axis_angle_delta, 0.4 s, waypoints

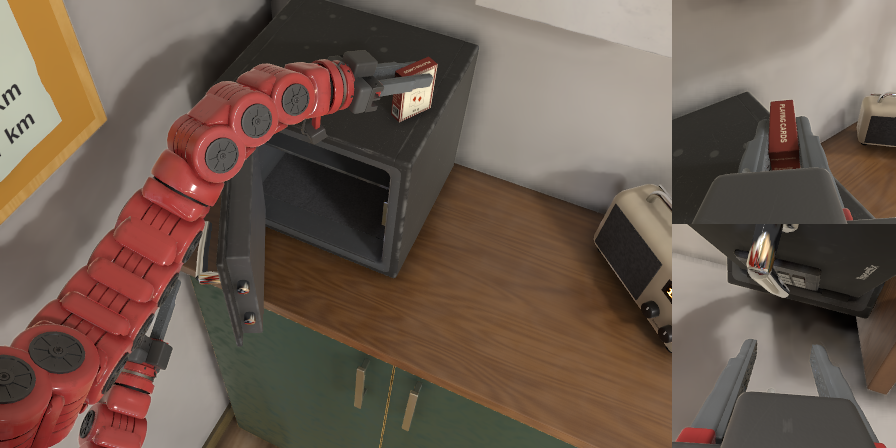R 506 288 118, 91 36 21, 24 -4 -97, 48. L 877 80 371, 88 -37 -29, -39 -92 0, 21. Camera 206 -237 975, 50 34 -79, 57 -82 0

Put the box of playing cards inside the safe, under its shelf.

right position: 0.0 0.0 0.0; rotation: 0.23 -0.97 -0.09 0.1
left position: -13.4 0.5 2.4; rotation: 0.22 -0.08 0.97 14.1; gripper: 1.5
